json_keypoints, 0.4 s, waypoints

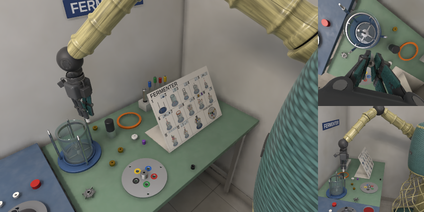R 846 15 257, 0 -1 -100, 0 -100 1, 13. Base. Camera 208 408 784, 46 -66 -59, -83 -56 -2
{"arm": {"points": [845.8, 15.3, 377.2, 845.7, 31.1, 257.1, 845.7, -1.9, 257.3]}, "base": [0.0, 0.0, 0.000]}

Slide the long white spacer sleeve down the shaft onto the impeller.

{"arm": {"points": [909.7, 75.0, 435.9, 909.7, 84.3, 315.8, 909.5, 64.3, 315.9]}, "base": [0.2, 0.0, 0.000]}
